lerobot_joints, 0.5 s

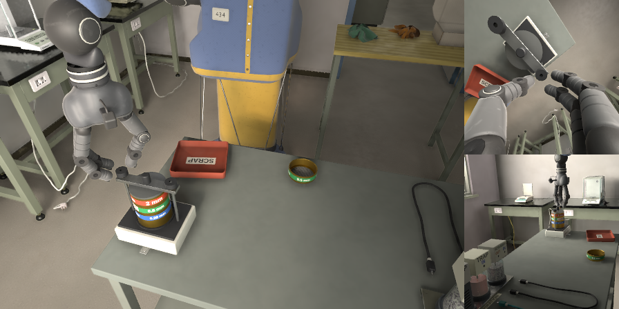R joints 131 9 -142 84 -49 44 -149, 883 -70 173, 0 0 -100, 68 -73 0, 24, tips 0 -25 177, 15 27 178, -15 17 176. Torso joints 459. Base. Camera 1289 268 580, -75 -19 -63, -24 97 -1
{"j1.pos": 130.7, "j2.pos": 8.6, "j3.pos": -141.7, "j4.pos": 84.5, "j5.pos": -49.3, "j6.pos": 43.7, "j7.pos": -149.4, "grip.pos": 16, "thumb_x.pos": 0.0, "thumb_y.pos": -24.7, "thumb_z.pos": 176.6, "index_x.pos": 15.2, "index_y.pos": 26.8, "index_z.pos": 178.2, "middle_x.pos": -15.2, "middle_y.pos": 16.6, "middle_z.pos": 175.8, "t1.pos": 459.2, "forward.pos": 0.0, "left.pos": 0.0, "turn_left.pos": 0.0}

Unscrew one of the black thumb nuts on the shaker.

{"j1.pos": 126.1, "j2.pos": 11.9, "j3.pos": -131.3, "j4.pos": 82.2, "j5.pos": -62.2, "j6.pos": 38.9, "j7.pos": -102.3, "grip.pos": 20, "thumb_x.pos": 0.0, "thumb_y.pos": -27.4, "thumb_z.pos": 176.3, "index_x.pos": 15.2, "index_y.pos": 26.5, "index_z.pos": 177.9, "middle_x.pos": -15.2, "middle_y.pos": 25.6, "middle_z.pos": 177.8, "t1.pos": 459.3, "forward.pos": 0.1, "left.pos": 0.1, "turn_left.pos": 0.0}
